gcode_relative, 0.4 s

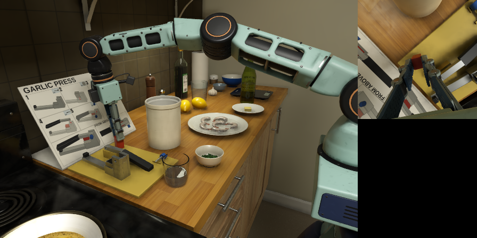R 686 84 66, -6 -12 -99, -89 45 0, 21. Base. Camera 132 638 401, 46 -81 -36, -87 -49 -2

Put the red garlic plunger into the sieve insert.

G91 G1 X-0.7 Y1.6 Z21.9 A0.0 B0.0 C1.5 S11.0
